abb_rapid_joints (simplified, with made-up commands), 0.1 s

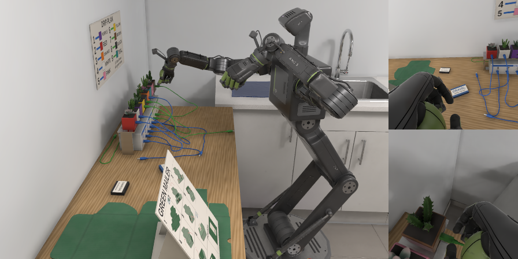R joints 75 43 -53 68 35 -101 120, 632 -445 141, 45 9 -89, -19 -96 -20, 9, tips 17 30 106, 18 64 108, 7 43 74, -10 40 66, -21 39 60. L joints 135 75 -91 124 97 -83 76, 393 247 336, 11 -41 -90, -96 -27 0, 9, tips 17 -30 107, 18 -64 108, 6 -43 74, -10 -40 66, -21 -39 60. Torso joints 434. Base. Camera 729 1534 764, -14 -90 -41, -99 15 -1
T_ROB_R: MoveAbsJ [74.9,43.4,-53.4,68.0,34.7,-101.1,120.3], v10, fine, tool0;
T_ROB_R: g_MoveTo 8.6;
T_ROB_R: Set_thumb [17.3,30.1,106.2];
T_ROB_R: Set_index [17.5,64.2,107.9];
T_ROB_R: Set_middle [6.6,43.2,73.7];
T_ROB_R: Set_ring [-9.8,40.4,65.8];
T_ROB_R: Set_little [-21.0,38.6,59.7];
T_ROB_L: MoveAbsJ [134.7,74.7,-90.9,123.7,97.2,-83.1,76.4], v10, fine, tool0;
T_ROB_L: g_MoveTo 8.9;
T_ROB_L: Set_thumb [17.3,-30.1,106.6];
T_ROB_L: Set_index [17.5,-64.4,107.8];
T_ROB_L: Set_middle [6.5,-43.4,74.0];
T_ROB_L: Set_ring [-9.9,-39.9,65.9];
T_ROB_L: Set_little [-21.1,-38.7,59.8];
Set_torso [433.8];
Set_base [0.0,0.0,0.0];

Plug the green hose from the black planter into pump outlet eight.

T_ROB_R: MoveAbsJ [73.3,48.3,-52.7,77.7,37.2,-103.4,120.5], v400, fine, tool0;
T_ROB_R: g_MoveTo 8.7;
T_ROB_R: Set_thumb [17.4,30.0,106.2];
T_ROB_R: Set_index [16.9,64.0,108.0];
T_ROB_R: Set_middle [6.6,43.3,73.9];
T_ROB_R: Set_ring [-9.9,41.3,65.0];
T_ROB_R: Set_little [-20.9,39.1,59.9];
T_ROB_L: MoveAbsJ [134.8,74.7,-90.7,123.7,97.3,-83.3,76.4], v10, fine, tool0;
T_ROB_L: g_MoveTo 8.7;
T_ROB_L: Set_thumb [16.9,-29.8,106.9];
T_ROB_L: Set_index [17.7,-64.4,108.1];
T_ROB_L: Set_middle [5.7,-43.1,74.0];
T_ROB_L: Set_ring [-9.9,-39.9,65.8];
T_ROB_L: Set_little [-20.9,-38.6,59.9];
Set_base [0.2,0.0,0.0];
